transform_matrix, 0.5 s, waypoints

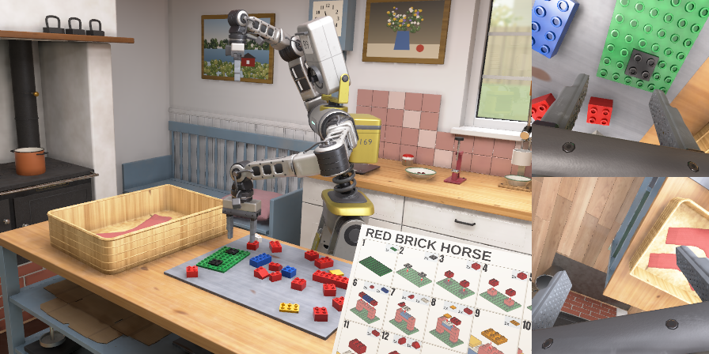R 399 -63 536, 0 0 -100, 0 100 0, 110. L 377 363 67, 0 0 -100, 91 -42 0, 64. Base. Camera 393 1793 618, -6 -97 -24, -100 5 3
right matrix: -1.000 0.001 0.000 0.399 0.001 1.000 0.001 -0.063 0.000 0.001 -1.000 0.536; gripper: 0.110
left matrix: 0.422 0.907 0.003 0.377 0.907 -0.422 0.002 0.363 0.003 0.002 -1.000 0.067; gripper: 0.064
base: 0.000 0.000 0.000

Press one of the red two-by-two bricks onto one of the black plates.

right matrix: -1.000 0.001 0.001 0.399 0.001 1.000 0.001 -0.063 -0.001 0.001 -1.000 0.536
left matrix: 0.391 0.921 0.003 0.339 0.921 -0.391 -0.004 0.317 -0.002 0.005 -1.000 0.065
